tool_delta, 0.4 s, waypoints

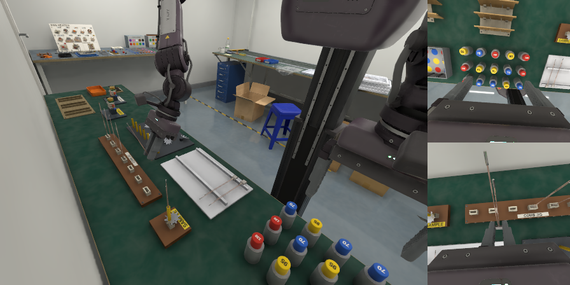R -170 355 466, -38 86 -34, -65 1 76, 14. L 208 214 167, 0 100 0, -65 0 76, 110. Base. Camera 430, 3 54 84, 100 -6 0

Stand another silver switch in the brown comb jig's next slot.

R531541533500537499495 L500500500500500500500 B500501500
